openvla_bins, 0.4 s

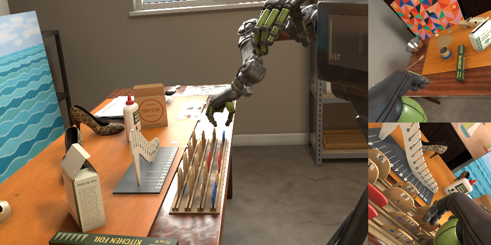R 130 0 1538, 1 86 51, -99 -5 12, 28, tips 15 23 125, 24 64 126, 6 68 126, -10 40 66, -21 39 60. L 204 -161 896, 8 95 31, 92 -19 34, 96, tips 15 12 123, 21 -106 124, 4 -106 125, -13 -107 122, -28 -104 102. Base. Camera 625, -8 -95 -31

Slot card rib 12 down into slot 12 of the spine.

129 129 129 128 128 128 38 128 131 128 128 128 128 128 126 128 128 128 128 128 128 128 128 128 128 128 128 128 255 128 128 128 128 128 128 128 128 128 128 128 128 128 128 128 128 128 128
